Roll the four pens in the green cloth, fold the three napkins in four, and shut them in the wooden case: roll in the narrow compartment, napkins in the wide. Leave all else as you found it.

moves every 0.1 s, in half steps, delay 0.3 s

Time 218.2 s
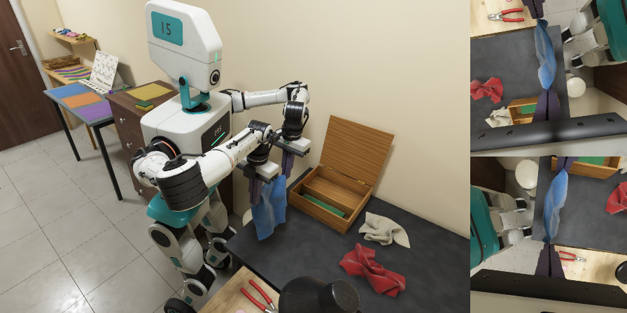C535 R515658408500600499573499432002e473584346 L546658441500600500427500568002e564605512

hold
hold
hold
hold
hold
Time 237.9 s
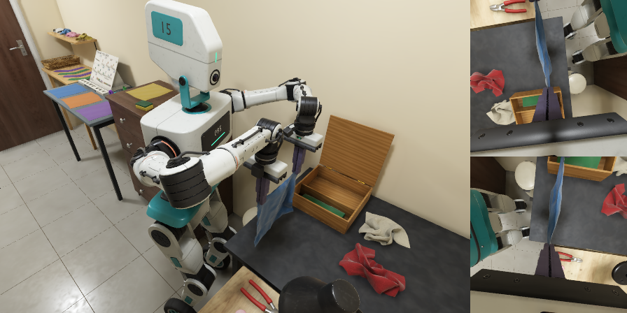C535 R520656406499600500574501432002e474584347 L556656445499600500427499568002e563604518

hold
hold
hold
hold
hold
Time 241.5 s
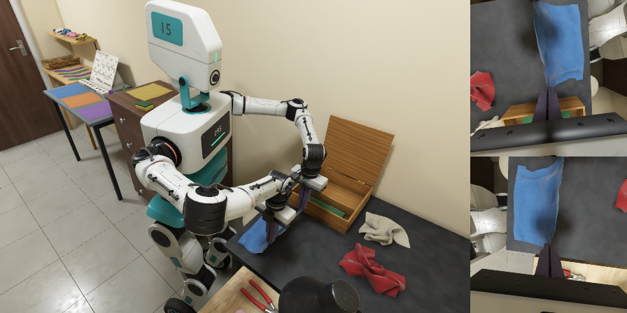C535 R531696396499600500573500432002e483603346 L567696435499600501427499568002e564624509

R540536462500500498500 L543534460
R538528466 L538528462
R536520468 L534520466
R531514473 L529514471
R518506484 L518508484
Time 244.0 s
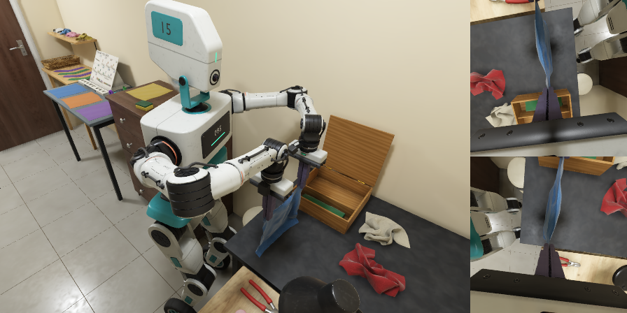C535 R524668403501600500573499432002e476588346 L560668441501600500427501568002e564610516

R457516544 L455514543
R464522534 L464524534
R480516520 L478518520
hold
hold
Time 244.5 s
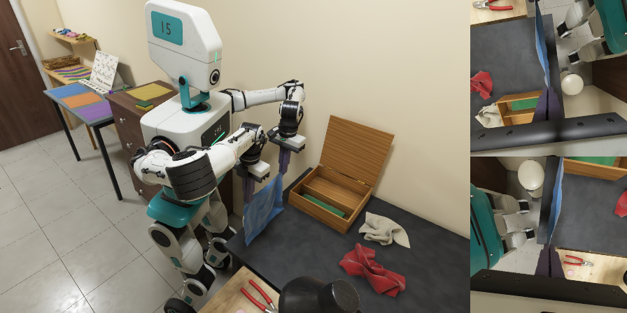C535 R509665417501600500573499432002e477582350 L545664455501600500427501568002e563609527

R500500498
hold
R502502496 L502502496
R509508493 L509508493
R513510489 L513510487
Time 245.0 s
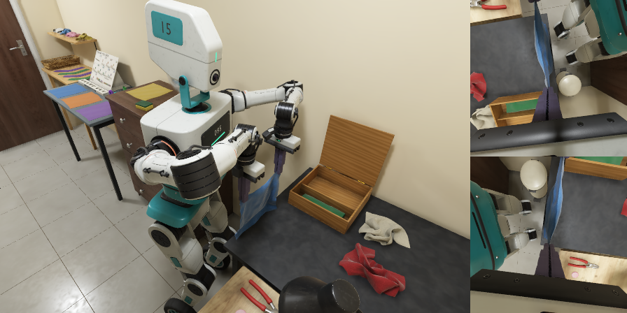C535 R506667419500600500573500432002e479582351 L542667458500600500427500568002e563610529

R516510486 L516510484e501498490
R518508480e494504495 L520508482
R523504476 L522504478
R529502473 L527502473
R534504469 L534502467
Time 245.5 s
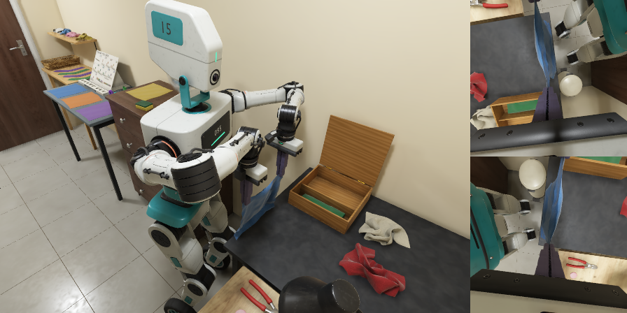C535 R509669417500600500573500432002e479584350 L544668456500600501427499568002e563610527

R540508462 L540508462
R545512457 L545514457
R550522451 L550522451498500498500
R554530450e505520494 L554530448
R556542448e509526495 L556542448
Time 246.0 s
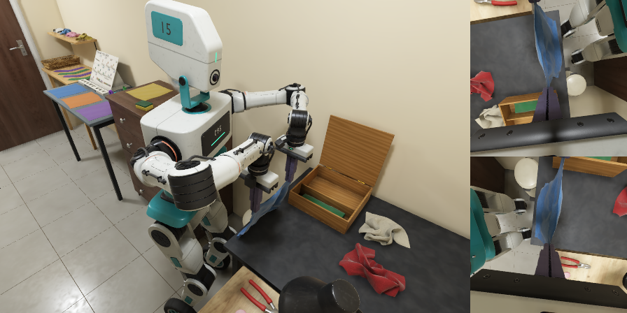C535 R517670409500600500573500432002e477587347 L553670448500600501427499568002e564611521

R556552448e514532498 L556552448
R554560450e516536498 L554560450
R551564453e518538500 L550564451
R545568459e518538502 L545570457
R540570462 L541572460
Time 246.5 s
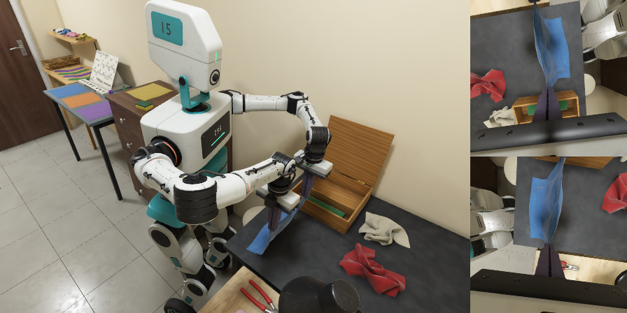C535 R532680395499600500573501432002e479594345 L567679434500600501427499568002e564616509

R536570466 L536570466
R529568471 L532568469
R525560477 L525562475
R520548482 L520550480
R516538486 L516538486e491510475
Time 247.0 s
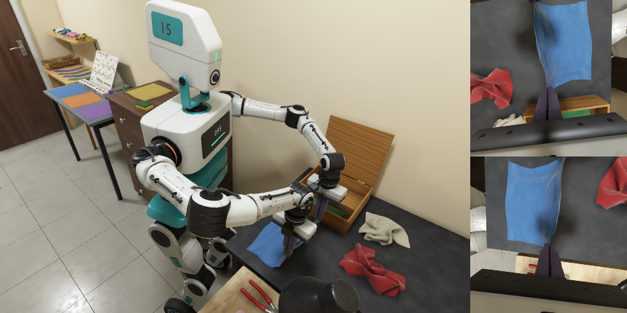C535 R544698384499600500573501432002e484606346 L579698423500600501427499568002e562625496

R511530489e510514505 L511532489e492506479
R507520493e508506505 L507520493e493510487
R504508498
L500500500
hold
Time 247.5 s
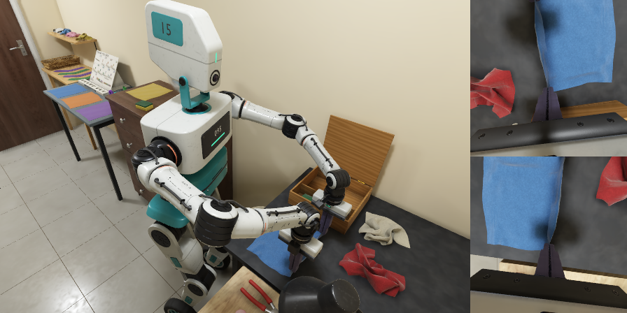C535 R549711379500600500573500432002e488614348 L585711418500600500427500568002e558630487

hold
R498492502 L498492502
R493480505 L495482506
R489472509 L491474509
R487470513 L486470515
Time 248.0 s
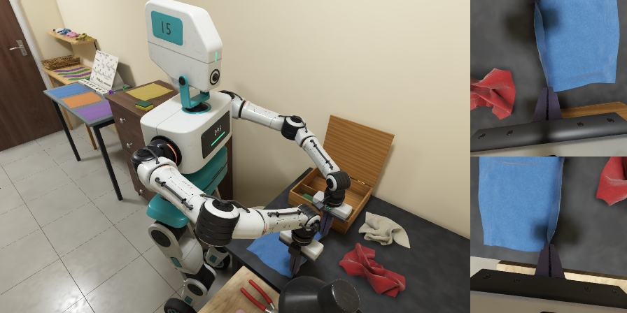C535 R549712379500600500573500432002e488614348 L585712418501600500427500568002e558631487

R482468518 L480468518
R476468521 L475468523
R469472525 L469472527
R467478529e489478495 L464478530
R462484534e494480499 L462484534
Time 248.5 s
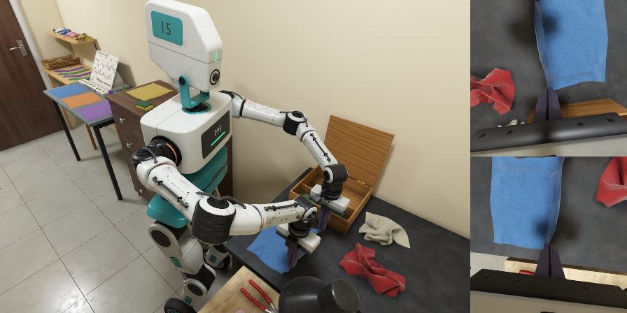C535 R546705382500600500573500432002e486610347 L582705421501600500427501568002e561628493

R460492538e494486497 L460492538e510490541
R458504538e498494500 L458504538
R460516534 L458516538
R462526532 L460526534
R466532531 L464532530
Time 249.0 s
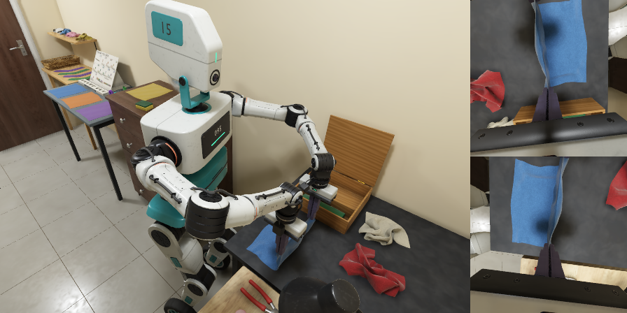C535 R536700390500600500573500432002e483605345 L572700429501600500427501568002e563625504

R471536525 L471536527
R476538521 L475538523
R480538518 L480538518500500502500
R482536514 L482536514
R487530511 L485532512
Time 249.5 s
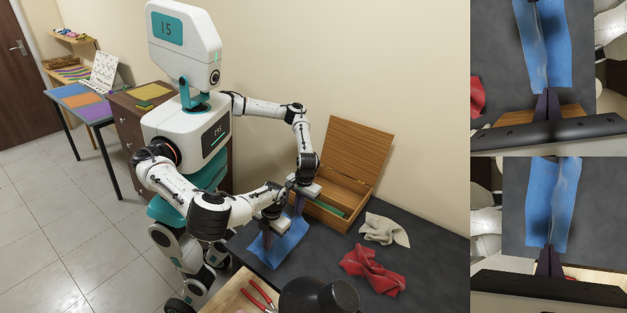C535 R527707399500600500573500432002e484607346 L562707438501600500427501568002e564629512

R487528509 L489528509
R491520505 L493520505
Re506496505 L498508502
hold
hold
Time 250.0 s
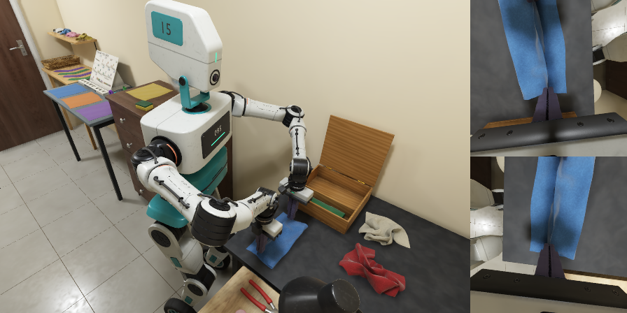C535 R522716402500600500573500432002e486613347 L557716442500600500427500568002e563634515

hold
hold
R494500503 L495500506
R489498509 L491498509
R489498509 L489496509
R491498509 L491498509
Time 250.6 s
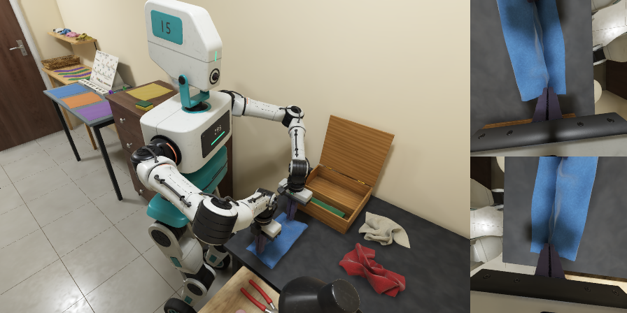C535 R522717403500600500573500432002e487612348 L557717442500600500427500568002e563634516

R495502506
R500504500 L500506500
R504508496 L502510496
R505512494 L505510494
R505512492 L507510495
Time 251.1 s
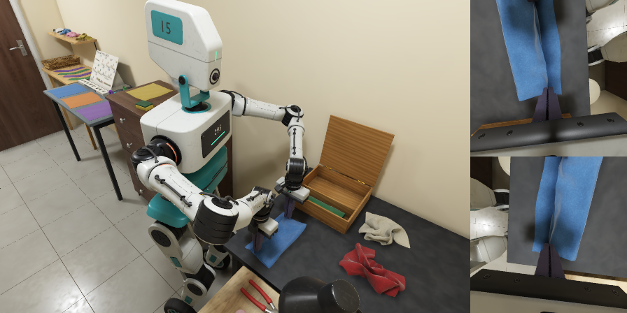C535 R519717405500600500573500432002e487612348 L555716444500600500427500568002e563634518

R507506493 L507510495
hold
hold
hold
R500502500
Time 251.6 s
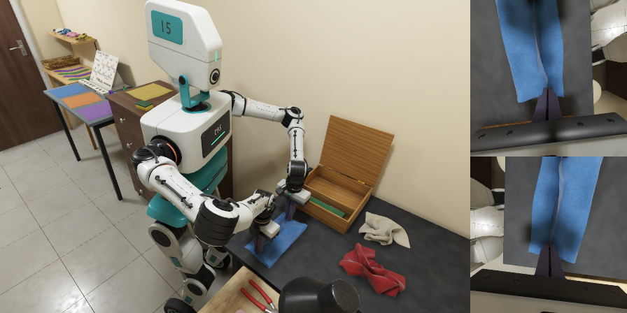C535 R521719404500600500573500432002e487614348 L556719443500600500427500568002e562635516

L500502500
R500504500
hold
R500504500
hold
hold
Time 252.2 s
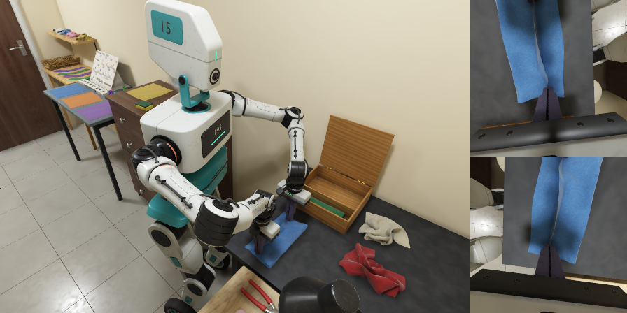C535 R521719404500600500573500432002e487614348 L556719443500600500427500568002e562635516

R500504500500500500510 L500502500500500500510
R500504500500500500505 L500502500500500500505
R500502500500500500508 L500502500500500500508
R498502502 L500502502
R496502504500500500510 L498502504500500500503
R496504504 L496502504
R496502504500500500515 L496502504502500500505
R494502503 L496504504
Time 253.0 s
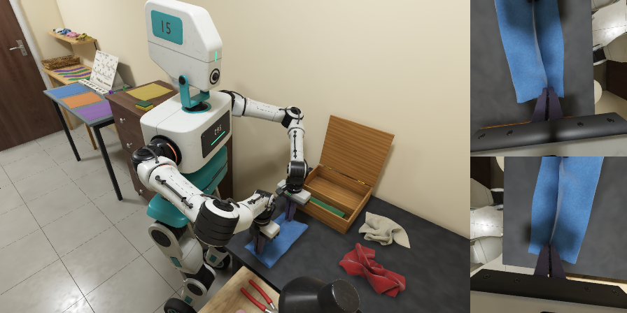C535 R521719404500600500573500432004e488614348 L556719443500600500427500568010e562635516

R494502503500500500505 L495504506500500500504
R495504506
R495504506500500502505 L495502506500500500505
R495502506 L495504506
R496502504500500500505 L497504506500500500505
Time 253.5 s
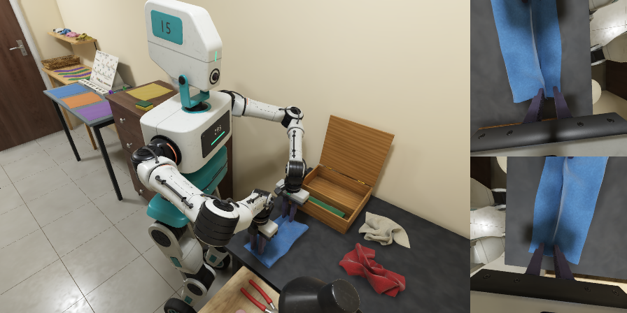C535 R519719405501600500573499432024e488614348 L555719444500600500427500568024e562635517

R496502504 L495504506
R496502504502500500505 L495504506502500502504
R493502505 L495502506
L498504504
R498504504
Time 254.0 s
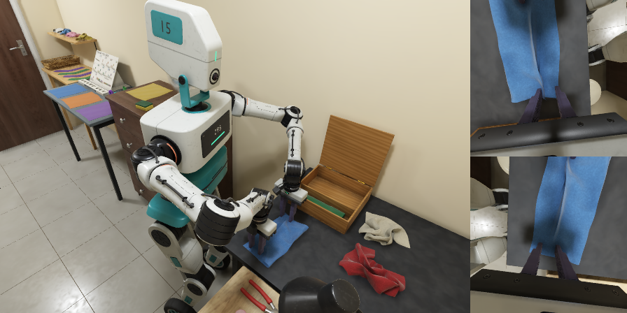C535 R518719406500600500573499432038e488614349 L553719445501600500427501568038e562635518

R498504502
L498504502
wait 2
R498490500500500502506 L500490502500500500506
R498478500500500502512 L500476502500500500512
R502470502 L502468498
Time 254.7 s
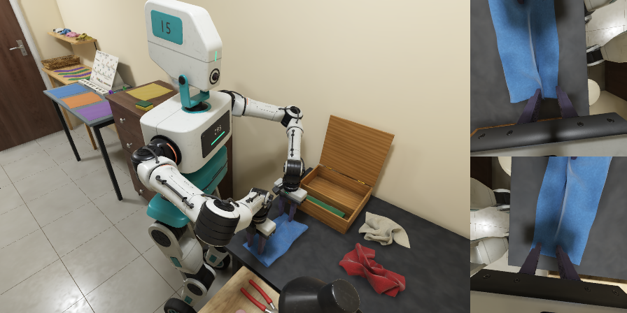C535 R518719406501600500573500432038e488614348 L553719445500600500427500568038e562635518

R502468502500498500518 L500468498500500500508
R500468500 L502470500
R500472500 L502472500
R500482500 L500482500
hold
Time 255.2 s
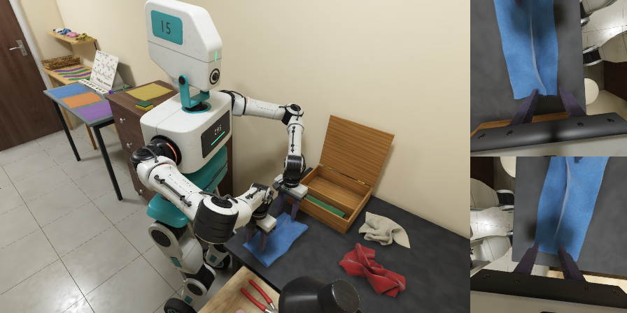C535 R518714407500600500574500432057e487611348 L553713446500600500427500568056e563633519

hold
hold
R510508503500500500495 L503508494502500500496
R519516506500500500488 L503514488502500500491
R525520509 L506520487500500502500
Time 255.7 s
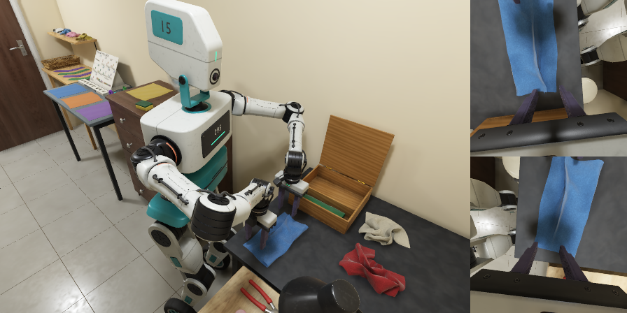C535 R518709406500600500574500432056e486609347 L553710446500600500427500568056e563631520

R523520509500502500492 L506522485500500502484
R519520508 L506522487
R515522506 L503520490
R510520503 L500518496
R504518500 L498516498
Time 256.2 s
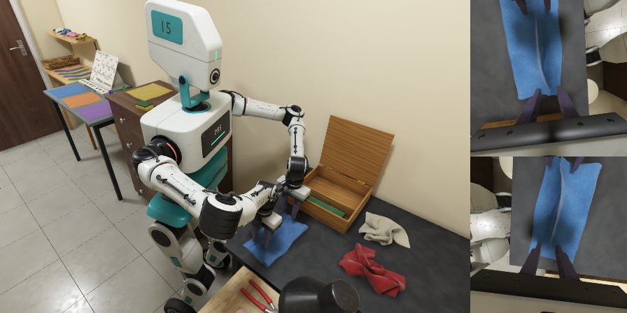C535 R523714408499600500573500432036e490612350 L555714442499600501427499568040e563633516

R502514500 L498514498
R500510502 L500510498
hold
R500502500 L500502500
hold
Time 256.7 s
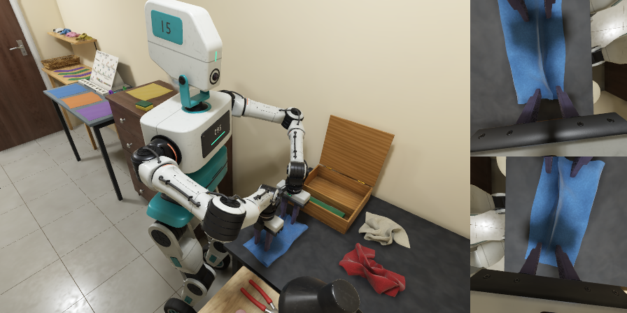C535 R525719409499600500573500432036e492615352 L555718441499600501427499568040e562635514

hold
R500500500500500500493 L500500500500500500494
hold
hold
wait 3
R500500500500500500495 L500500500500500500493
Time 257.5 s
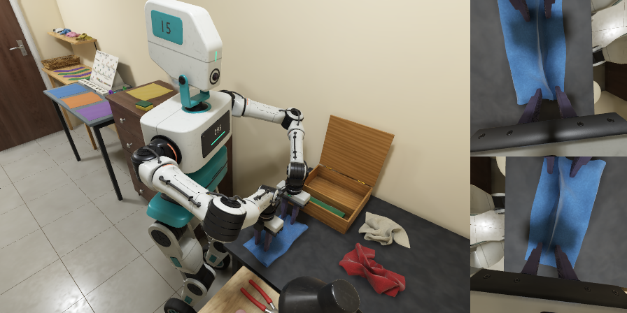C535 R525719409500600500573500432029e492616352 L555719441499600501427499568034e562636514

hold
R500500500500500500495 L500500500500500500495
hold
R500500500500500500495 L500500500500500500494
hold
R500500500500500500495 L500500500500500500494
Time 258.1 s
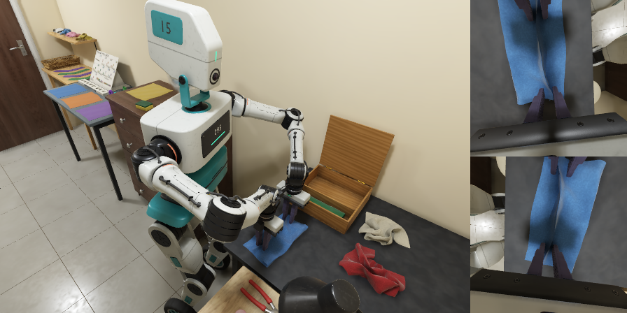C535 R525719409500600500573500432019e492616352 L555719441499600501427499568022e562636514

hold
R500500500500500500497 L500500500500500500497
hold
R500500500500500500495 L500500500500500500495
hold
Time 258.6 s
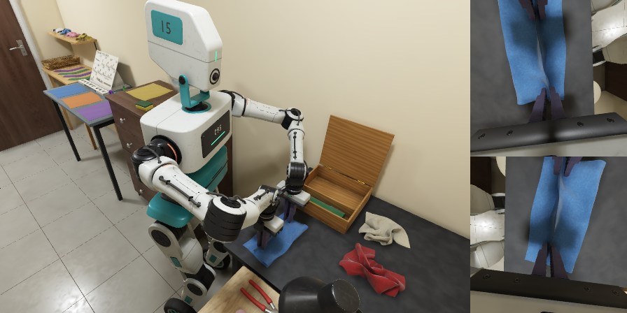C535 R525719409500600500573500432009e492616352 L555719441499600501427499568010e562636514

hold
hold
R502492498 L502492498
R504484496 L502484496
R505480494 L502480496
R503480494 L504480496
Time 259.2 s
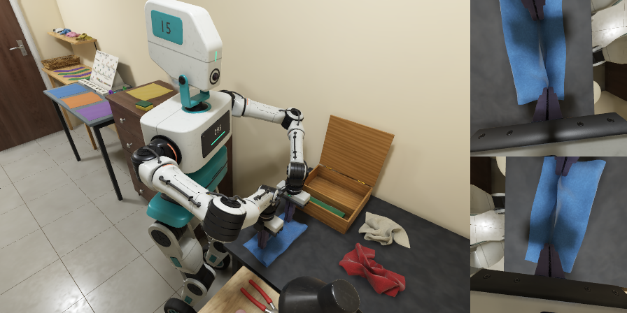C535 R524719409499600500573500432002e492616352 L555719441499600501427499568002e562636514

R502480496e496482498 L505480494
R502482496e496484498 L503484494
Re498492500 L502490498
R502496498 Le502492500
hold
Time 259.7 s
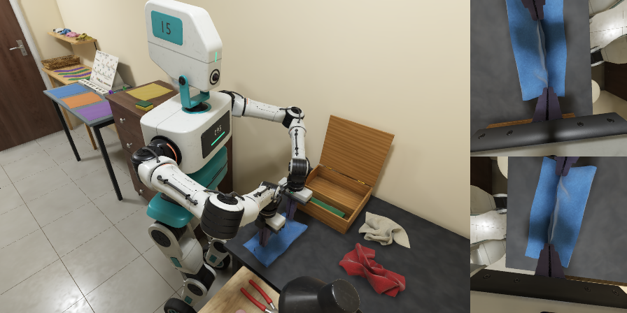C535 R526714408500600500573500432002e491612351 L556714440499600501427499568002e563634514

hold
hold
hold
hold
R505488494 L507486493
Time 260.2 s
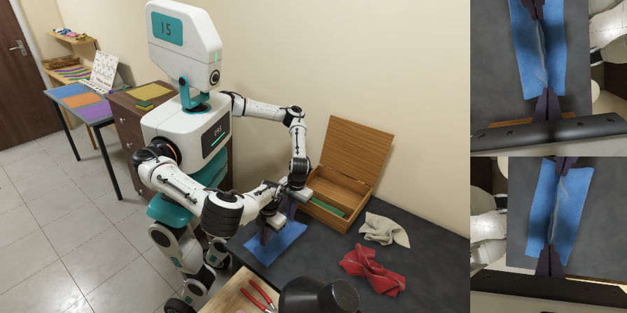C535 R526713408500600500573500432002e490611351 L556713440499600501427499568002e563633513

R511474487 L514474485
R518466480 L519466478
R523464476 L523464474
R528464469 L530464469
R532466463 L536464462
R537470460 L541470456
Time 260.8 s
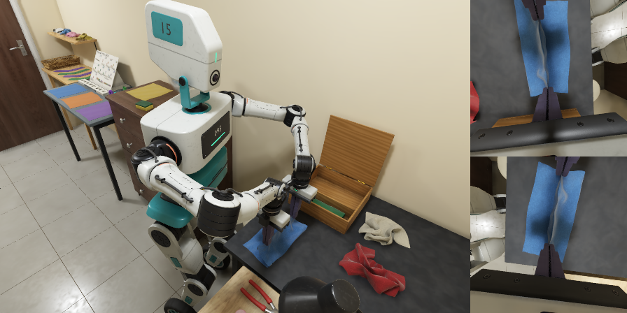C535 R529707404500600500573500432002e489609350 L559707436499600501427499568002e563631511

R539478454 L543478452
R544494450e498502498 L548492449498500498500
R546510451500500498500e502508500 L550508447
R543520452e506514503 L550522449
R541528456 L545530453
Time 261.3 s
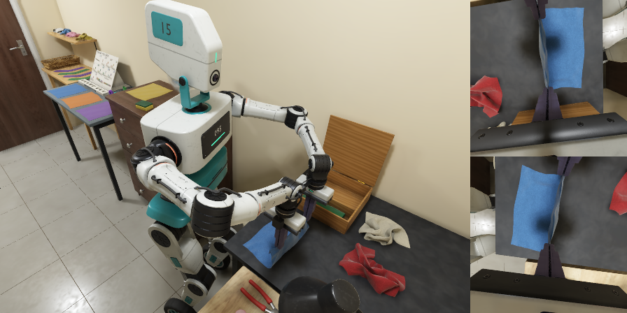C535 R539699394499600500573500432002e486606347 L570699425499600501427498568002e563627501

R534536462 L539538460
R530542467 L534544466
R525544473 L527546471
R521544478 L522544478
R516540484 L516542484
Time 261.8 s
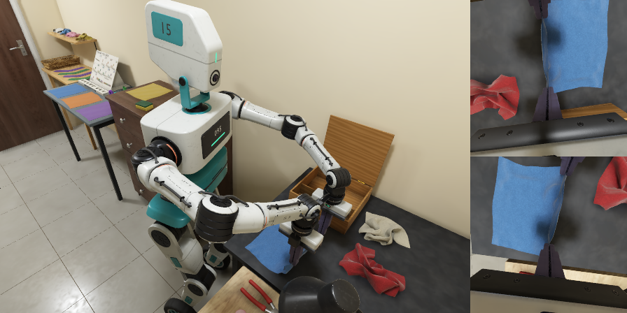C535 R549707382499600500573501432002e488611348 L582706413499600501427499568002e557629484

R511532489 L511534489
R505518494 L507520493
R500506498
hold
hold
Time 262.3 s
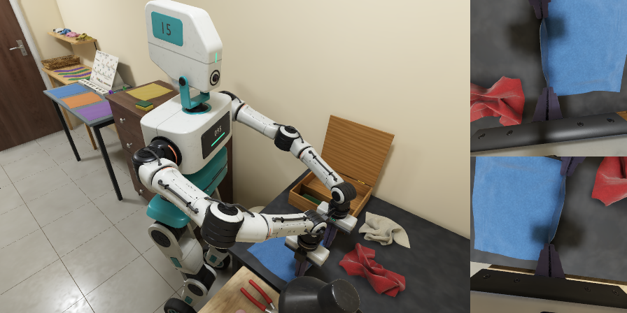C535 R554717377500600500573500432002e490619351 L587717408499600501427499568002e549635472

R500502500
hold
R500502500500500500510 L500500500500500500510
hold
hold
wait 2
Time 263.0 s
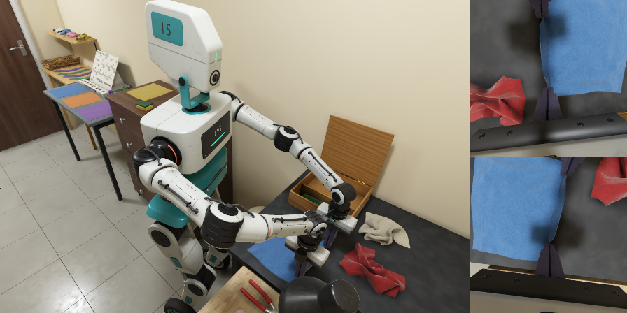C535 R554717377500600500573500432002e491619351 L587717408500600500427500568002e549635471

L500500500500500500497
hold
hold
hold
L500500500500500500503
R500500500500500500511 L500500500500500500515
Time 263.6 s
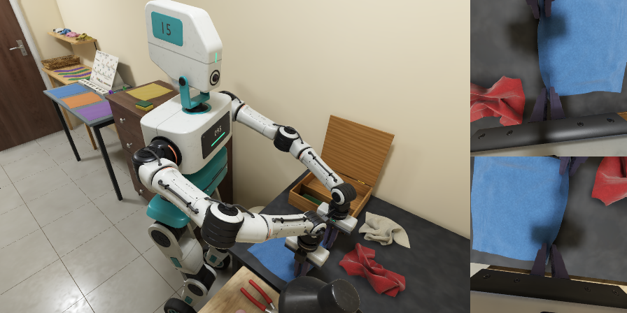C535 R554717377500600500573500432012e490619351 L587717408500600500427500568008e549635471

hold
hold
hold
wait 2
R500500500500500500511 L500500500500500500511
hold
